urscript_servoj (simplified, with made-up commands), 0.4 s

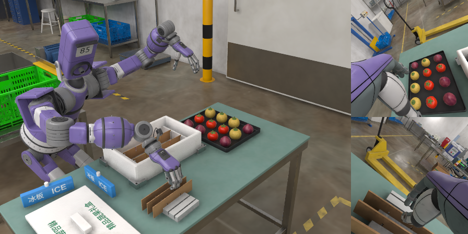R joints 135 37 -107 80 58 -60 70, 714 -208 92, 13 -4 -99, 96 -24 13, 14, tips 15 32 124, 21 62 126, 4 61 125, -13 62 121. L joints 134 76 -55 101 85 -99 23, 480 392 302, 0 0 -100, -100 0 0, 96, tips 15 12 123, 21 -106 124, 4 -106 125, -13 -107 122. Torso joints 299. Base. Camera 1219 -1127 905, -42 79 -46, 89 45 -4
right: servoj([2.3648, 0.6435, -1.8597, 1.3997, 1.0200, -1.0524, 1.2138])
right: rq_move(218)
right: set_thumb([0.015, 0.032, 0.124])
right: set_index([0.021, 0.062, 0.126])
right: set_middle([0.004, 0.061, 0.125])
right: set_ring([-0.013, 0.062, 0.121])
left: servoj([2.3457, 1.3254, -0.9683, 1.7605, 1.4863, -1.7286, 0.3943])
left: rq_move(0)
left: set_thumb([0.015, 0.012, 0.123])
left: set_index([0.021, -0.106, 0.124])
left: set_middle([0.004, -0.106, 0.125])
left: set_ring([-0.013, -0.107, 0.122])
set_torso([0.299])
set_base([0.000, 0.000, 0.0000])

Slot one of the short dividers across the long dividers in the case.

right: servoj([2.3540, 0.6344, -1.8550, 1.3574, 1.0251, -1.0399, 1.1940])
right: set_middle([0.004, 0.061, 0.126])
